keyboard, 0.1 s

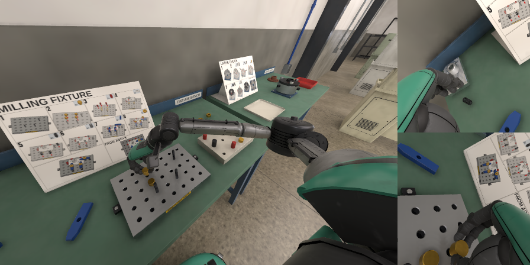R -173 416 274, 0 100 0, -100 0 6, 16, tips 15 31 124, 24 61 125, 6 62 125, -10 42 56, -22 42 50. L -532 298 31, 0 100 1, 59 1 -80, 96, tips 15 12 123, 21 -106 124, 4 -106 125, -13 -107 122, -28 -104 102. Base. Head -26 35. Camera 476, 3 65 76, 100 -4 0

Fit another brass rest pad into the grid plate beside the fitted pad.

R> a1 f2 k1 x15
